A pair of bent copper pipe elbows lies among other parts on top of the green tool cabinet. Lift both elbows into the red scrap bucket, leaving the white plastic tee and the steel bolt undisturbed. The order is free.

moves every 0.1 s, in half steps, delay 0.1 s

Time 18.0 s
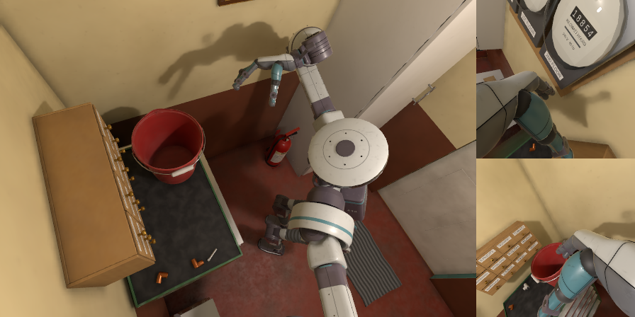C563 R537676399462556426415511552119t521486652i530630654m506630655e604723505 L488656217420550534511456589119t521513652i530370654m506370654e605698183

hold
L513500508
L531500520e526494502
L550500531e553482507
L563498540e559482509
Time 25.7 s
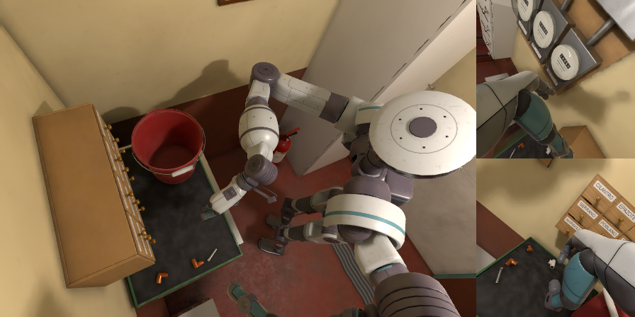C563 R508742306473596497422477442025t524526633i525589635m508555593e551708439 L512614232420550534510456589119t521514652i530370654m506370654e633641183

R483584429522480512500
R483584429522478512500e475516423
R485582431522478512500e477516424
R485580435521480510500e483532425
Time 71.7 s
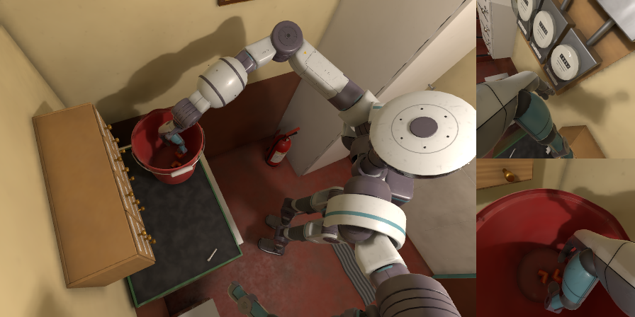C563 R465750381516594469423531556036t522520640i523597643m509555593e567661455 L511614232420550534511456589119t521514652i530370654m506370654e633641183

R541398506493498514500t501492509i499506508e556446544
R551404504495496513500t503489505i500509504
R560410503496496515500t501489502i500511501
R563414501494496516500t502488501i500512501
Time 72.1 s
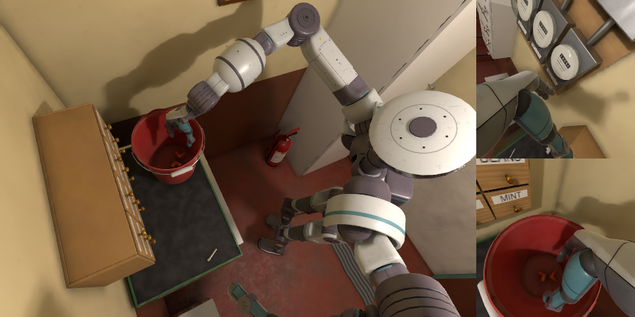C563 R474728382505594465419524553055t523507653i521610654m509555593e580650465 L512614232420550534511456589119t521514652i530370654m506370654e633641183

R569424499496496515500t501488500i500510500e571462544
R569432499496496515500t498490500i500506500
R561440497496498512500t498490498i501509498
R550452500497498509500t498493498
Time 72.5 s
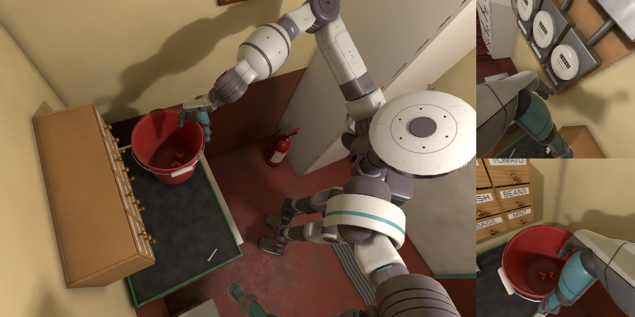C563 R489711381493592462415514551077t522492653i521623655m509555593e595643474 L512614232420550534511456589119t521514652i530370654m506370654e633641183

R539462498497498507500
R528474498498498504500
R514486500499498503500t500499500
R504496499
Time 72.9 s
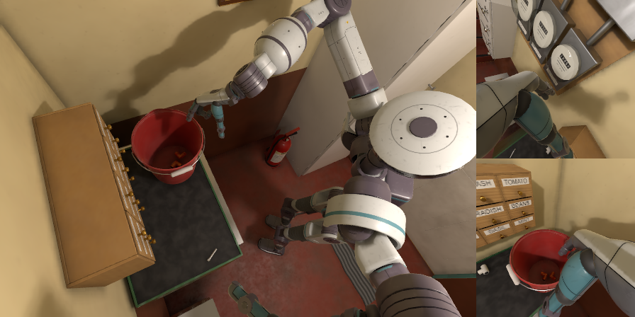C563 R496704381489591461414510549085t521486652i522629653m509555593e601641477 L512614232420550534511456589119t521514652i530370654m506370654e633641183

hold
hold
hold
R500500500
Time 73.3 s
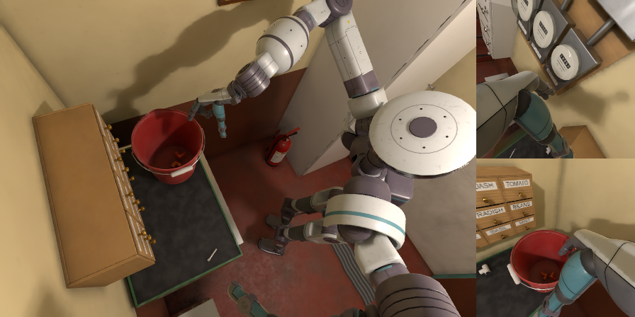C563 R497703381489591461413510549085t521486652i522629653m509555593e601641477 L512614232420550534511456589119t521514652i530370654m506370654e633641183

hold
hold
hold
hold
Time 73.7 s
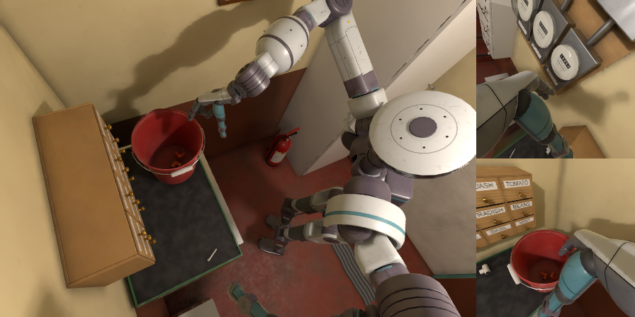C563 R497703381489591461413510549085t521486652i522629653m509555593e601641477 L512614232420550534511456589119t521514652i530370654m506370654e633641183

hold
hold
hold
hold
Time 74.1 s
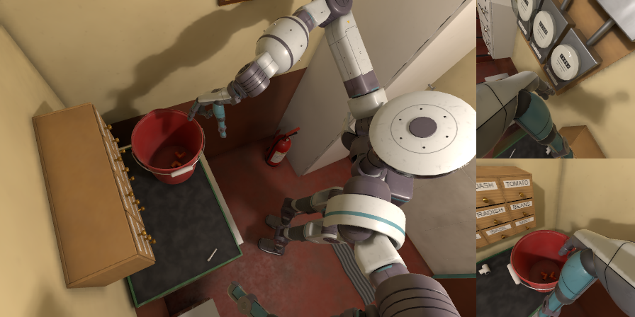C563 R497703381489591461413510549085t521486652i522629653m509555593e601641477 L512614232420550534511456589119t521514652i530370654m506370654e633641183

done
